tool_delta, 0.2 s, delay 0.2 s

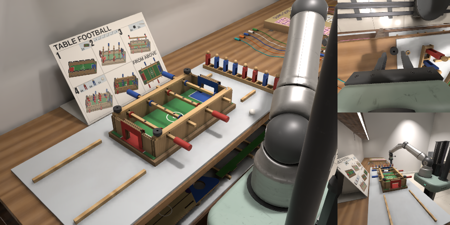R 477 667 1224, -13 98 -14, -66 -19 -73, 40. Base. Camera 715, -2 57 82, 100 4 0

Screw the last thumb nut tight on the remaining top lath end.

R500501529501500500500 B500500500
